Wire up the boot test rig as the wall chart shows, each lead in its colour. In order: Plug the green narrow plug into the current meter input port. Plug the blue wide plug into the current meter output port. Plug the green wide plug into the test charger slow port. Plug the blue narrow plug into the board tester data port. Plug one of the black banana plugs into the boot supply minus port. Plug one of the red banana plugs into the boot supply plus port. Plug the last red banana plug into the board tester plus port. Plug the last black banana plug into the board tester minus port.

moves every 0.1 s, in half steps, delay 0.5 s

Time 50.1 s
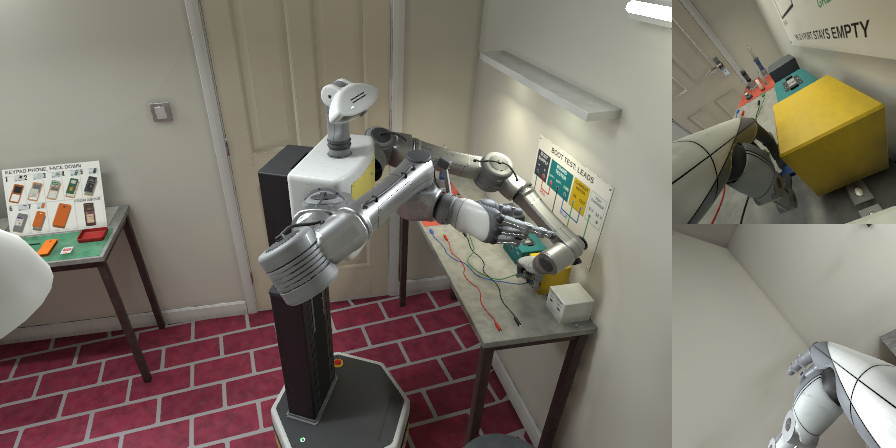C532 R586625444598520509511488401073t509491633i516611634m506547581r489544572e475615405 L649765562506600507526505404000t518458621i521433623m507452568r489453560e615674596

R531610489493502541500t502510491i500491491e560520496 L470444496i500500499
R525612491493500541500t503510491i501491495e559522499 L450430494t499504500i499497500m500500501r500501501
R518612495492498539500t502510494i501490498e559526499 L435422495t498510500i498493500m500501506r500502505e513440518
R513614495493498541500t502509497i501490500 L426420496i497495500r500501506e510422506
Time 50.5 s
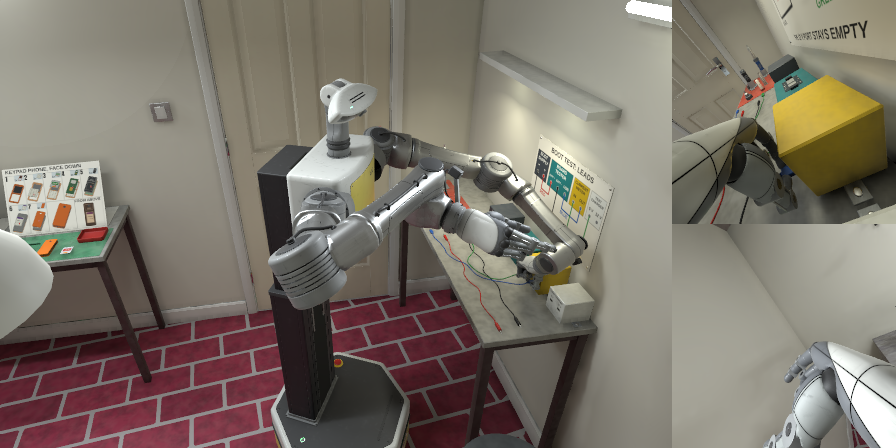C532 R590636442594533507512488401052t511503634i516594635m506547581r489544572e481617404 L649765562506600507526505404002t518459622i520432624m507452568r489453560e615674595

R509616495491498542500i500494500 L420422504t499507501m500500506r500501506e507414505
R503618498491496542500t501504500 L416428518i499501500m500500506r500501506
R497618502492494539500t500504500 L418440542m500500506
R490616503492494539500t499499500i500498499 L421454563t500501500r500501503e497456555
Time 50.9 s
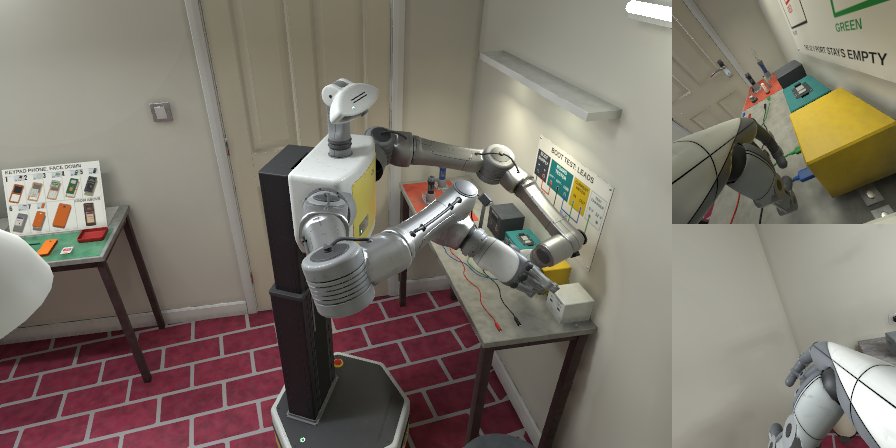C532 R598660439581558505515487402032t514517625i516581624m506547581r489544572e492622403 L644755561507600506526504404003t518461622i521431623m507452568r489454561e616667600

R487614505492494539500t500500499i501495498m500500499r500500499 L429468582
R481614506493492541500t500502500i500499500 L435480592m500500501
R474614508495490540500t500503500i500499500 L441490598
R471612510494490538500t500506499i500496499m500500498r500500498 L443494602
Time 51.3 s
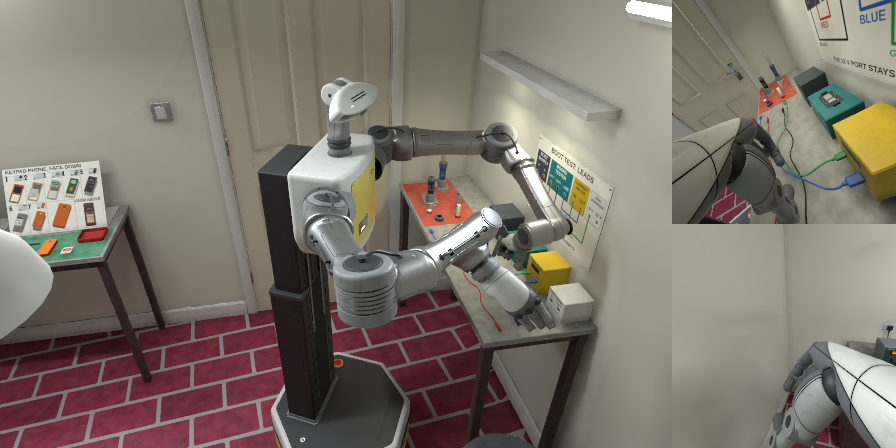C532 R599686437561579502521487403019t515525622i517573624m507547581r489544572e503628403 L628739561508599506526504403015t516470622i518426623m507452575r489456568e618650604

R466604510493490536500t500502500i500501500m500500501r500500501e546542516 L445496602
R466590510494492531500m500500501r500500501 L447496601
R474564508497494523500 L445496602
R482542505498496517500 L445496602
